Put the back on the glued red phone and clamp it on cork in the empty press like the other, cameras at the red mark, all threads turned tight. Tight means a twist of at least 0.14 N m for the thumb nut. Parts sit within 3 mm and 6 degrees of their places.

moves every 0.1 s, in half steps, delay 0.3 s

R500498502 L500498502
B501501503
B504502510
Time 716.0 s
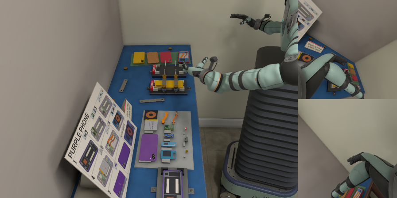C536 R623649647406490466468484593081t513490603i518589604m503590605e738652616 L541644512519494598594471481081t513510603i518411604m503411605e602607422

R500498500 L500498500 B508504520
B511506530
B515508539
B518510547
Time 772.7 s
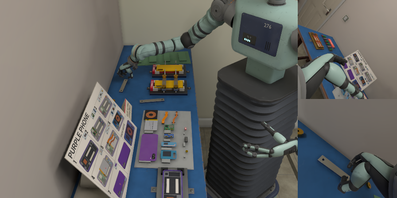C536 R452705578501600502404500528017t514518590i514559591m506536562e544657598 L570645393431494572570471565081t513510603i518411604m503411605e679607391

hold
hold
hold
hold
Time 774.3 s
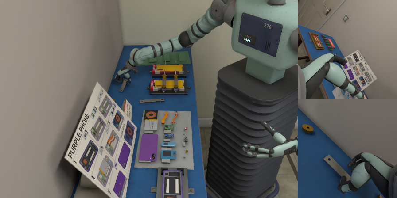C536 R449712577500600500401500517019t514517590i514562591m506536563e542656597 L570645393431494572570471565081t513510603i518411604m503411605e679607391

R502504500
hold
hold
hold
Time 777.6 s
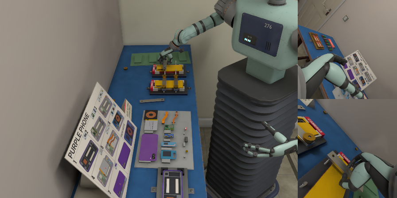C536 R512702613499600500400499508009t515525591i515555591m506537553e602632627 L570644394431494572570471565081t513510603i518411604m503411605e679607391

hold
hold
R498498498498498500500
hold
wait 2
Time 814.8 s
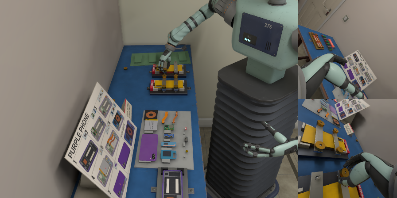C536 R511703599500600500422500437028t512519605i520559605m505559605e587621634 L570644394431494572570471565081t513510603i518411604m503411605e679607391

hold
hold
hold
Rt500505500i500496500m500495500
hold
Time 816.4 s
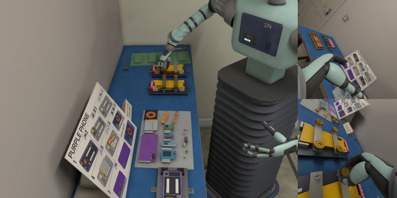C536 R511703600501600500419501441020t513523604i520556605m506556605e587621634 L570644394431494572570471565081t513510603i518411604m503411605e679607391

R500496500502574502500m499496498
R498496500502572500500t501510498i499496499m499495498
R498496500500572500500
R498496500500572500500
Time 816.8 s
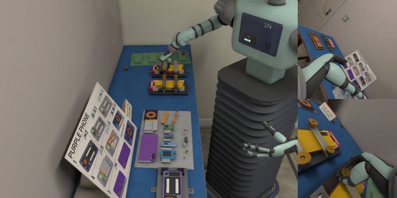C536 R511703600500600500401500489020t512523604i520556605m506555605e601640623 L570644394431494572570471565081t513510603i518411604m503411605e679607391

R498498500502570500500
R498498498502570498500e470554428
R498498498500572498500e459536454
R498498500500570500500e452532463
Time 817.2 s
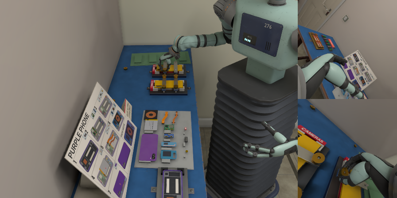C536 R511703600500600500410500543020t512522604i520555605m505554605e605659604 L570644394431494572570471565081t513510603i518411604m503411605e679607391

R498498500500570500500e447532458
R498496500500572498500e442532451
R496496501500572498500e439528441
R496498501500554498500
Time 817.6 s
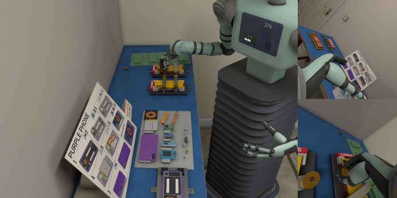C536 R511703600500600500445500583020t511523604i520555605m505554605e597669591 L570645393431494572570471565081t513510603i518411604m503411605e679607391

R498498500502524498500
hold
hold
R500498502498500500500t503508498i500498499m500497499
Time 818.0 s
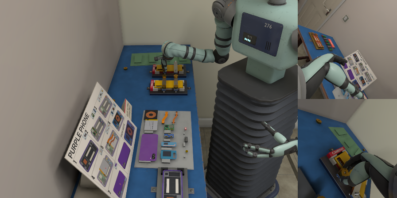C536 R511703600500600500491500600020t511522605i520555605m505554605e586675579 L570645393431494572570471565081t513510603i518411604m503411605e679607391

R498500502t501503500i500499500m500499500
R498498502t500499500i500501500m500501500
Rt500499500i500501500m500502500
R498496500t500498500i500502500m500502500
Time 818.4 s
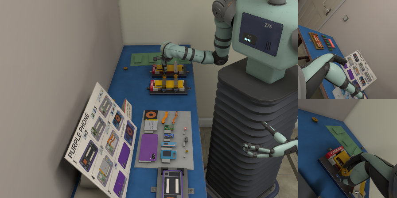C536 R511703600500600501494499600020t511522604i520555605m505554605e585675578 L570645393431494572570471565081t513510603i518411604m503411605e679607391

R498494500t500498500i500503500m500503500
R500486502t500495500i500505500m500505500
R500476502500498500500t501496500e496502501
R496480497500496500500i500503500
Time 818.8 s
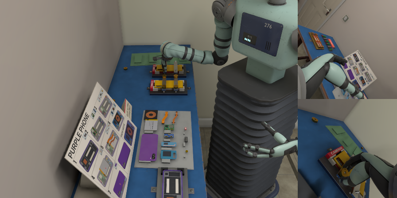C536 R511703599500600500494500600024t511520605i520556605m505557605e585675578 L570645393431494572570471565081t513510603i518411604m503411605e679607391

R490490490500494500500t502499500m501502500
R472494477500488500500t501500500
R452498461500484500500
R433498443500482500500e443502490
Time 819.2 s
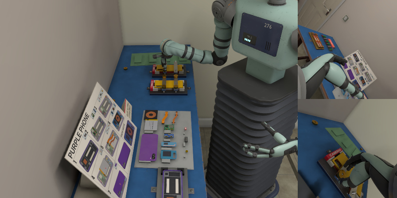C536 R510699599500600501492499600032t511516605i520561605m505561605e584676578 L570645393431494572570471565081t513510603i518411604m503411605e679607391

R420498433500482500500e429498485
R417498430498482500500e427496479
R417498430498484500500e425492475
R419498431500482502500e427488479
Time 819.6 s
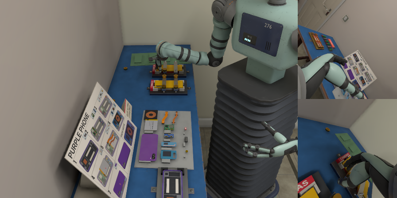C536 R500699591500600501481499598033t512516605i520562605m506562605e576676576 L570645393431494572570471565081t513510603i518411604m503411605e679607391

R419496431500480502500e428482483
R419496433498478502500e427476485
R417496430498476502500e427472485
R419498431498478502500e426468481
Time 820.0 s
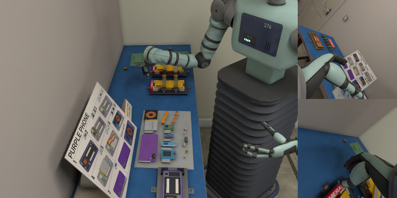C536 R482699575501600501468499595033t512516605i520562605m506562605e559674571 L570645393431494572570471565081t513510603i518411604m503411605e679607391

R419500431498480502500e427462475
R417502430498480502500e426456471
R419504431498478502500e429450467
R424512434498478502500e433446464
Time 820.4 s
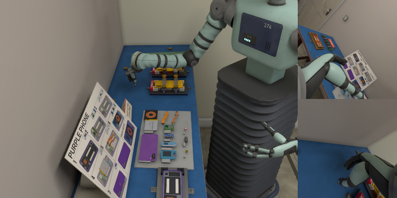C536 R463699559501600501453499588033t512516605i520562605m506562605e542668566 L570645393431494572570471565081t513510603i518411604m503411605e679607391

R431518441498480502500e440444461
R452522461498486502500
R475522479498492502500
R491514492
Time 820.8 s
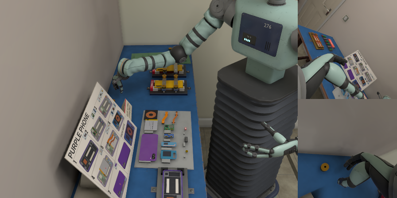C536 R445701543501600501440500580033t512516605i520562605m506562605e526657558 L570645393431494572570471565081t513510603i518411604m503411605e679607391

hold
hold
hold
R500498500
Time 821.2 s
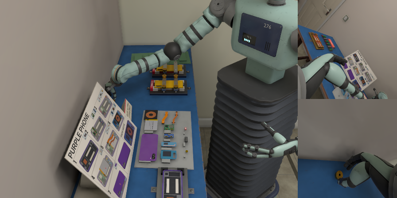C536 R438706537500600501435500576033t512516605i520562605m506562605e520650553 L570645393431494572570471565081t513510603i518411604m503411605e679607391

hold
R502502502
R503510505
R503520507500500502500
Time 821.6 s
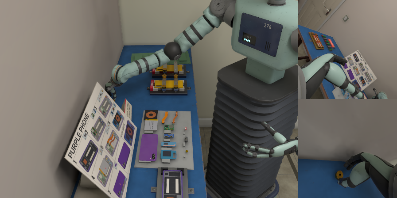C536 R438706537500600500435500576033t512516605i520562605m506562605e520650553 L570645393431494572570471565081t513510603i518411604m503411605e679607391

R503524505
R502522502
R502516502
R502508502
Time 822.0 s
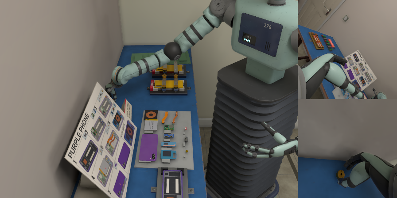C536 R438709537500600500435500576033t512516605i520562605m506562605e520651552 L570645393431494572570471565081t513510603i518411604m503411605e679607391

R502502502
hold
hold
hold
